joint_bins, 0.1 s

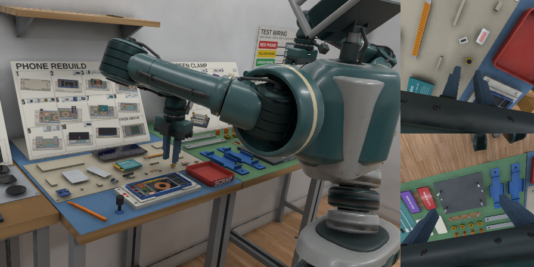R joints 126 68 -91 124 -60 108 -119, 312 -272 271, 0 0 -100, 0 100 0, 110. L joints 102 34 -114 105 -84 71 -9, 438 133 42, -1 0 -100, -97 -23 1, 24. Torso joints 366. Base. Camera -346 793 460, 68 -67 -31, -67 -73 11

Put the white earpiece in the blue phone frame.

128 128 128 128 128 128 128 255 127 117 128 116 132 126 157 57 128 128 128 128
